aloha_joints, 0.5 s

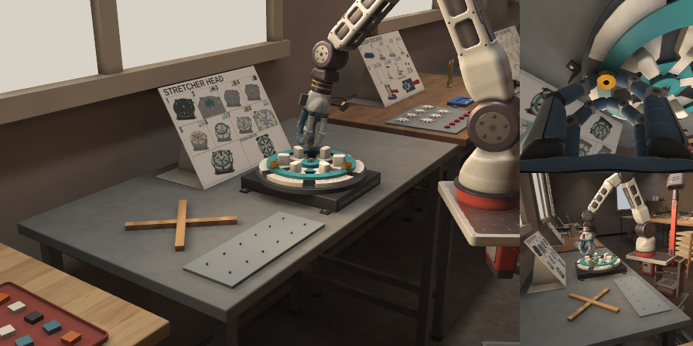R joints 27 18 121 19 31 -147, 755 -185 93, 24 6 -97, -26 97 0, 21, tips 18 -18 146, 18 19 146, -18 5 141, -18 -5 141. Torso joints 373. Base. Camera 771 1427 584, 7 -94 -34, -100 -7 -2
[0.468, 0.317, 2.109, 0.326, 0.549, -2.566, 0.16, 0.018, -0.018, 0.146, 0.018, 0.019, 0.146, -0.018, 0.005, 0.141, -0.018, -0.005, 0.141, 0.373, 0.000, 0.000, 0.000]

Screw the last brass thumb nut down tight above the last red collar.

[0.392, 0.299, 2.136, -0.057, 0.459, -1.404, 0.05, 0.018, 0.006, 0.134, 0.018, -0.018, 0.126, -0.018, -0.015, 0.130, -0.018, 0.015, 0.130, 0.373, 0.000, 0.000, 0.000]
